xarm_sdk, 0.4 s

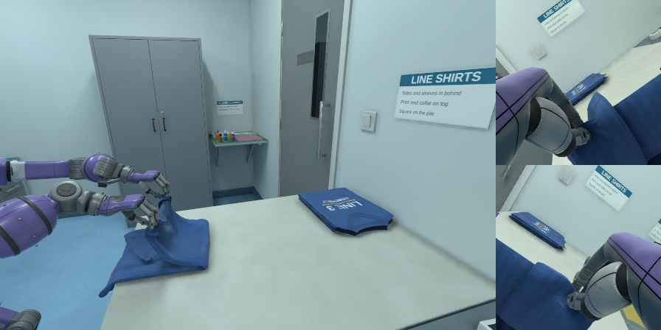R 733 -87 962, 50 4 -87, 86 7 50, 0, tips 18 44 123, 20 60 126, 4 58 125, -12 52 122. L 735 102 964, 50 -4 -86, -86 8 -50, 0, tips 18 -43 123, 16 -59 125, 4 -56 124, -12 -52 121. Base. Camera 935 -748 1334, 14 94 -30, 99 -15 -2
right.set_servo_cartesian([733.4, -86.6, 962.0, 150.2, -0.1, 94.6])
right.set_gripper_position(3)
right.move_thumb(18.1, 43.7, 123.0)
right.move_index(20.3, 60.4, 126.0)
right.move_middle(4.4, 57.7, 125.1)
right.move_ring(-12.1, 52.2, 121.8)
left.set_servo_cartesian([734.5, 102.3, 963.6, -149.8, 0.4, -95.3])
left.set_gripper_position(0)
left.move_thumb(17.5, -43.4, 122.6)
left.move_index(16.0, -59.2, 125.0)
left.move_middle(3.8, -55.5, 124.2)
left.move_ring(-12.2, -52.0, 121.4)
base.move(0.0, 0.0, 0.0)

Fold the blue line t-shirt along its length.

right.set_servo_cartesian([730.3, -87.1, 959.9, 149.5, -0.3, 94.6])
right.set_gripper_position(0)
right.move_thumb(20.3, 75.5, 104.7)
right.move_index(20.0, 37.9, 116.4)
right.move_middle(4.7, 47.7, 120.3)
right.move_ring(-12.1, 52.1, 121.7)
left.set_servo_cartesian([730.5, 101.8, 961.4, -149.3, 0.3, -95.3])
left.move_thumb(20.5, -73.6, 105.4)
left.move_index(20.1, -37.3, 115.5)
left.move_middle(4.6, -46.5, 120.0)
base.move(-0.5, 0.0, 0.0)
